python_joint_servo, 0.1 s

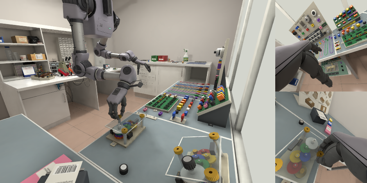R joints -11 -3 97 -38 -100 111, 289 -356 85, 1 0 -100, -39 -92 0, 18, tips 14 30 124, 22 63 125, 5 64 125, -12 43 55, -28 40 51. L joints -46 20 133 -4 -36 23, 289 321 190, 24 0 -97, -97 0 -24, 96, tips 15 12 123, 26 -105 124, 5 -106 125, -16 -106 122, -40 -102 103. Torso joints 575. Base. Camera 503 -867 391, -22 92 -31, 97 22 -1
right.servo_j([-0.189, -0.060, 1.698, -0.661, -1.741, 1.929])
right.gripper.move(0.018)
right.move_thumb(0.014, 0.030, 0.124)
right.move_index(0.022, 0.063, 0.125)
right.move_middle(0.005, 0.064, 0.125)
right.move_ring(-0.012, 0.043, 0.055)
right.move_little(-0.028, 0.040, 0.051)
left.servo_j([-0.808, 0.355, 2.314, -0.073, -0.625, 0.407])
left.gripper.move(0.096)
left.move_thumb(0.015, 0.012, 0.123)
left.move_index(0.026, -0.105, 0.124)
left.move_middle(0.005, -0.106, 0.125)
left.move_ring(-0.016, -0.106, 0.122)
left.move_little(-0.040, -0.102, 0.103)
torso.move(0.575)
base.move(0.000, 0.000, 0.000)

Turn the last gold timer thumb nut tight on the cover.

right.servo_j([-0.107, -0.027, 1.639, -0.556, -1.922, 2.159])
right.gripper.move(0.003)
right.move_thumb(0.017, 0.048, 0.118)
right.move_index(0.021, 0.055, 0.123)
right.move_middle(0.005, 0.055, 0.121)
right.move_ring(-0.012, 0.042, 0.056)
right.move_little(-0.027, 0.040, 0.051)
left.servo_j([-0.807, 0.351, 2.314, -0.070, -0.627, 0.401])
